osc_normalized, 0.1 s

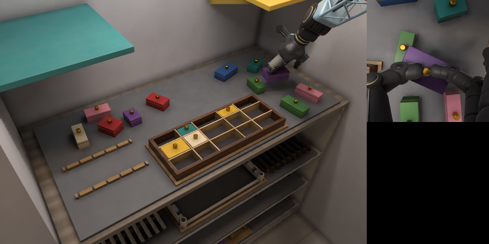R 698 -464 117, 42 -14 -90, -26 -97 3, 9, tips 0 -19 157, 30 101 174, 0 13 160, -30 101 174. Camera 316 611 793, 46 -58 -67, -78 -63 0

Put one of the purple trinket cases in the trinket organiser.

[-0.020, 0.133, -0.003, 0.010, 0.023, 0.052, 1.00, 0.000, 0.000, 0.000, 0.000, 0.000, 0.000, 0.000, 0.000, 0.000, 0.000, 0.000, 0.000]
